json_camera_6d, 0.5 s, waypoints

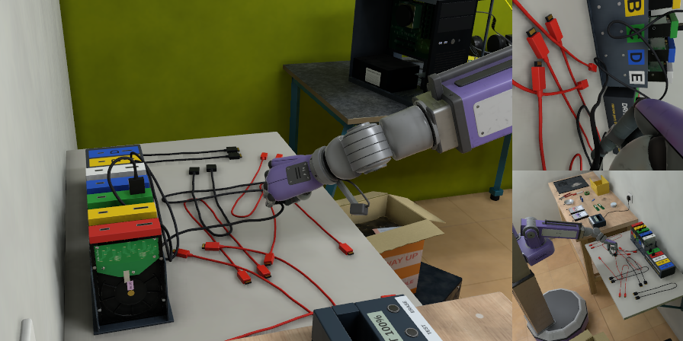R 44 59 1105, -13 35 93, -98 10 -17, 3, tips 15 32 122, 15 66 123, 7 33 73, -8 29 66, -17 30 59. Base. Camera 604, 2 -90 -43
{"arm": {"position": [0.044, 0.059, 1.105], "rotation": [0.152, 0.933, -0.327, -0.980, 0.099, -0.173], "gripper": 0.003, "thumb": [0.015, 0.032, 0.122], "index": [0.015, 0.066, 0.123], "middle": [0.007, 0.033, 0.073], "ring": [-0.008, 0.029, 0.066], "little": [-0.017, 0.030, 0.059]}, "base": [0.000, 0.000, 0.000]}

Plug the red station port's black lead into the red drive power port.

{"arm": {"position": [0.003, 0.022, 0.997], "rotation": [0.229, 0.686, -0.691, -0.972, 0.116, -0.207], "gripper": 0.000, "thumb": [0.016, 0.048, 0.117], "index": [0.018, 0.051, 0.119], "middle": [0.007, 0.033, 0.071], "ring": [-0.008, 0.029, 0.063], "little": [-0.016, 0.031, 0.058]}, "base": [0.000, 0.000, 0.000]}
